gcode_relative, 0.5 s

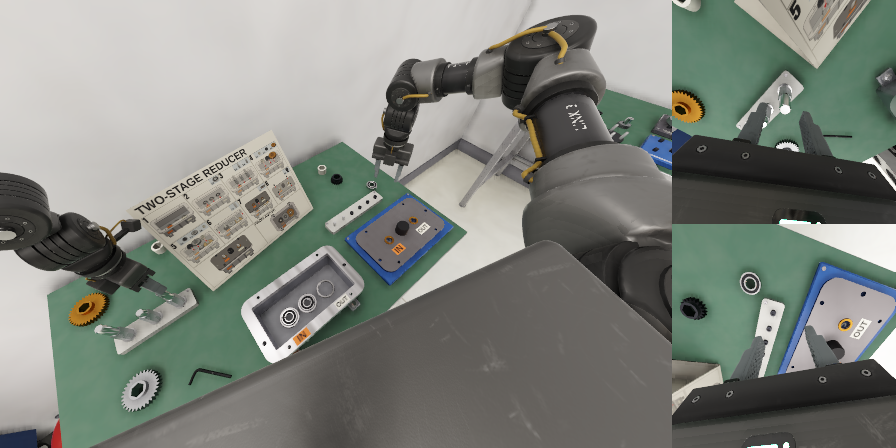R 569 -399 141, -1 0 -100, -68 -73 0, 57. L 454 309 144, 0 0 -100, -68 -73 0, 46. Base. Camera 117 -28 665, 53 -22 -82, -38 -92 0

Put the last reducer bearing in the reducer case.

T1 G91 G1 X73.6 Y-9.4 Z-24.7
